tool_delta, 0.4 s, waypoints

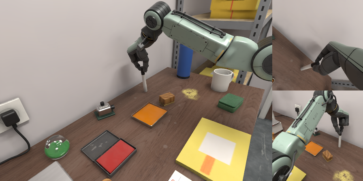R 16 267 679, 22 95 23, -72 0 70, 4, tips 20 40 149, 21 71 150, 8 54 76, -13 52 67. Camera 1204, -2 49 87, 100 4 0

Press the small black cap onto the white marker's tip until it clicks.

R510509508505495514496t501509498i501492498m500499501r500500500
